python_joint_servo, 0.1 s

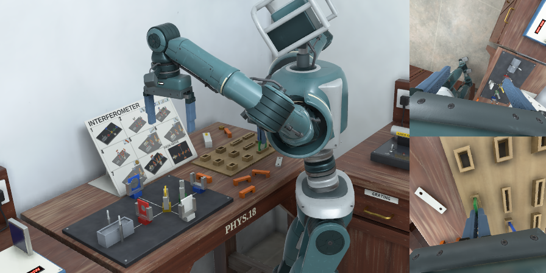R joints 56 116 -99 124 -102 49 -42, 174 -491 907, 0 0 -100, 81 -59 0, 4. L joints 160 61 -127 94 -58 115 -89, 360 378 1329, 0 1 -100, 89 -46 0, 110. Torso joints 476. Base. Camera 90 1652 1824, 14 -91 -38, -99 -12 -7
right.servo_j([0.972, 2.021, -1.722, 2.173, -1.778, 0.862, -0.733])
right.gripper.move(0.004)
left.servo_j([2.792, 1.064, -2.217, 1.637, -1.019, 2.005, -1.546])
left.gripper.move(0.110)
torso.move(0.476)
base.move(0.000, 0.000, 0.000)

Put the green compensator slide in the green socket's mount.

right.servo_j([0.975, 2.057, -1.671, 2.207, -1.744, 0.907, -0.764])
right.gripper.move(0.000)
left.servo_j([2.793, 1.067, -2.217, 1.638, -1.020, 2.005, -1.547])
